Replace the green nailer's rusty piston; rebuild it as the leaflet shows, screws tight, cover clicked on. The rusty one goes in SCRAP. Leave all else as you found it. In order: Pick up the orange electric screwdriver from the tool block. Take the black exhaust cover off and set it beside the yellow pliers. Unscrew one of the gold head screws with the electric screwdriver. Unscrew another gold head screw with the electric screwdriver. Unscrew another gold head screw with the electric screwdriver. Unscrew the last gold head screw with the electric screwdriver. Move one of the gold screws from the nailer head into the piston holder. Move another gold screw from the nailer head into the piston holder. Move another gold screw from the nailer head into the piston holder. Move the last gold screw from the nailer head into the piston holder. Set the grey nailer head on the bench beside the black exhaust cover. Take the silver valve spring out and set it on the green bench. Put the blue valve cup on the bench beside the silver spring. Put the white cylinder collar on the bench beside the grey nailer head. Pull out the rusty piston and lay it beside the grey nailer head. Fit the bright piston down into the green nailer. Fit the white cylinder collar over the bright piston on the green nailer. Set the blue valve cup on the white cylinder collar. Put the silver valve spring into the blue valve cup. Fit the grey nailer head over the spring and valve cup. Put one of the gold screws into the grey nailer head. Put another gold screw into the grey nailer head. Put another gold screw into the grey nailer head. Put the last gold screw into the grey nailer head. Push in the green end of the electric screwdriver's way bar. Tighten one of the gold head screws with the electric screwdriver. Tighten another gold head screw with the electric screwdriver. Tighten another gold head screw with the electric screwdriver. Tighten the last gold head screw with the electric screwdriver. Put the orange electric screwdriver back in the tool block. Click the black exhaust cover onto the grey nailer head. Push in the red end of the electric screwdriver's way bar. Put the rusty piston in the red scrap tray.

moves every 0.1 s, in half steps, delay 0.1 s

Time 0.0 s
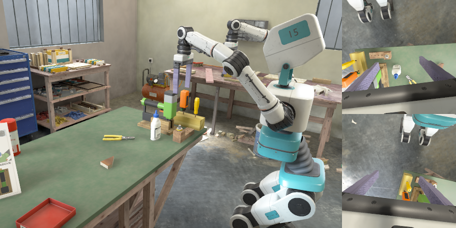C520 R591581660500600500455500411128e661536672 L519591580500600500455500411128e569546528

hold
R500496500 L500496500
R500486500e500486500 L500486500e500486500
R500474500e500472500 L500474500e500472498
R500464500e500462500 L500464500e500462500
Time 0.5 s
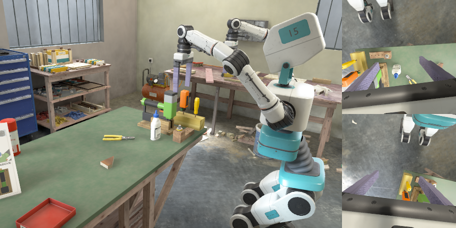C520 R591579660500600500455500411128e661535672 L519588580500600500455500411128e569545529

R500454500e500460498 L500454500e501460504
R500450500e497458497 L500450500e501460506
R500456500e498460499 L500456500e500460502
R500460500e500460500 L500462500e500460500
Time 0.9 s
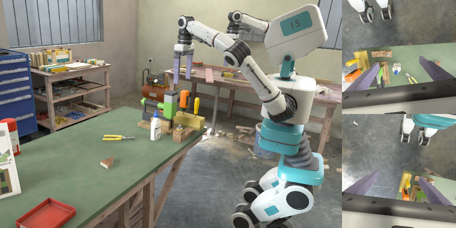C520 R591569660500600500455500411128e661526672 L519578580500600500455500411128e569537529

R500462500e500460502 L500462500e500460500
R500460500e500460502 L500460500e500460500
R500460500e500460500 L500460500e500460500
R500460500e500460500 L500460500e500460500
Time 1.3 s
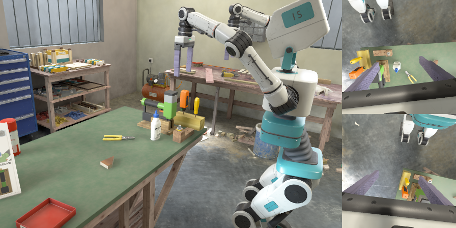C520 R591560660500600500455500411128e661517672 L519569580500600500455500411128e569528529

R500462500e500460500 L500462500e500460498
R500460500e500460500 L500460500e500460498
R500460500e500460500 L500460500e500460500
R500460500e500460500 L500460500e500460500
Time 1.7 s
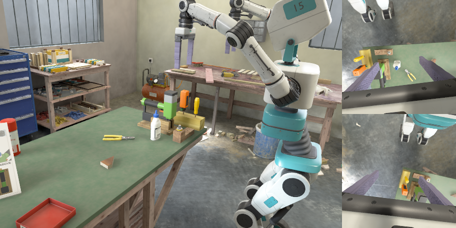C520 R591551660500600500455500411128e661508672 L519560580500600500455500410128e569519529

R500462500e500460500 L500462500e500460500
R500468500e503462503 L500468500e499460496
R500480500e503468505 L500480500e498468492
L500492500
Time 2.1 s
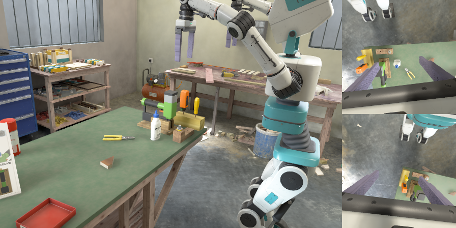C520 R591543660500600500455500411128e661500672 L519553580500600500455500410128e569510529

hold
hold
hold
L500498500
B505500499
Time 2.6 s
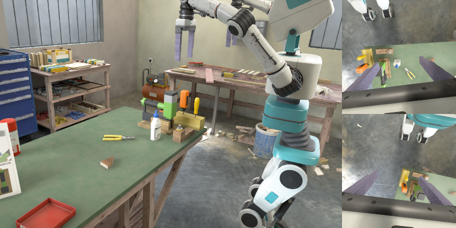C520 R591543660500600500455500411128e661498672 L519552580500600500455500411128e568508528

B516500498
B531500496
B544500495
B553500494
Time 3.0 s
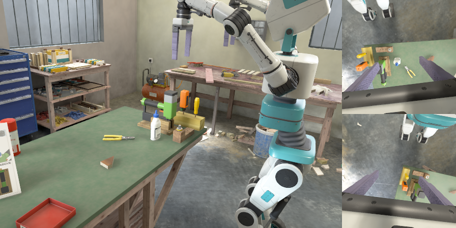C520 R586542663500600500455500411128e656498675 L514552584500600500455500411128e562508532

B555500493
B553499493
B545499494
B533500496
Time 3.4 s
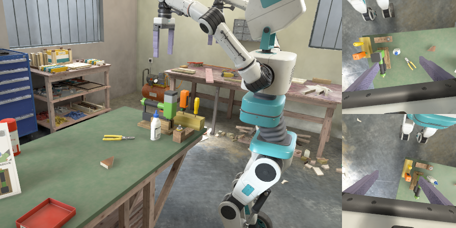C520 R565543676500600500453500412128e637498686 L492552598500600500453500412128e540508545

B518500498
hold
hold
hold
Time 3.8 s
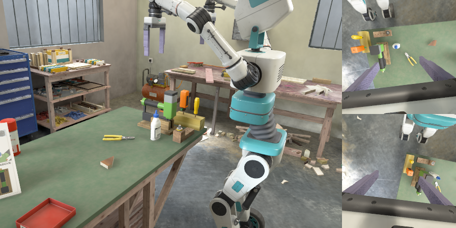C520 R557543681500600500452500412128e629498691 L483552604500600500452500412128e531508551

hold
hold
hold
hold
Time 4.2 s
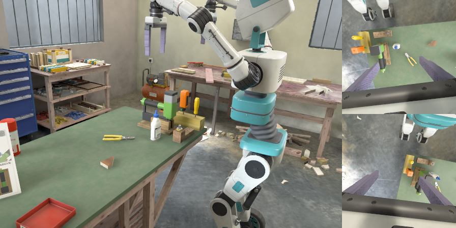C520 R558543681500600500452500412128e629498691 L484552603500600500452500412128e532508550

hold
hold
R491522496503500503460e501508512 L507516511500500500460
R481548490504500507460e499518527 L516534523500500500460e487512491
